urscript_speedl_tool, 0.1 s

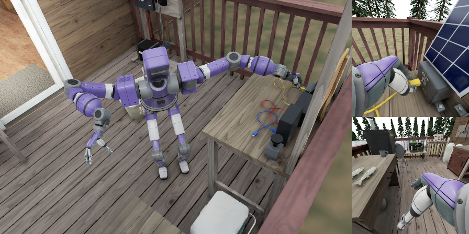R -496 1102 806, 31 82 -49, -85 0 -53, 96, tips 15 -12 123, 21 106 124, 4 106 125, -13 107 122. L 702 1204 1351, 45 82 -36, -63 0 -77, 5, tips 17 -33 124, 16 -61 125, 7 -45 63, -10 -43 56. Base. Camera 1256, -7 72 69, 100 10 0

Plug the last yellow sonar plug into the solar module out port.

speedl(in_tool([0.000, 0.000, 0.000, 0.00, 0.00, 0.00]), a=5) # right
rq_move(0) # right
set_thumb([0.000, 0.000, 0.000]) # right
set_index([0.000, 0.000, 0.000]) # right
set_middle([0.000, 0.000, 0.000]) # right
set_ring([0.000, 0.000, 0.000]) # right
speedl(in_tool([0.011, 0.003, 0.008, 0.00, 0.00, 0.00]), a=5) # left
rq_move(255) # left
set_thumb([0.000, 0.000, 0.000]) # left
set_index([0.000, 0.000, 0.000]) # left
set_middle([0.000, 0.000, 0.000]) # left
set_ring([0.000, 0.000, 0.000]) # left
set_base([0.000, 0.000, 0.00])
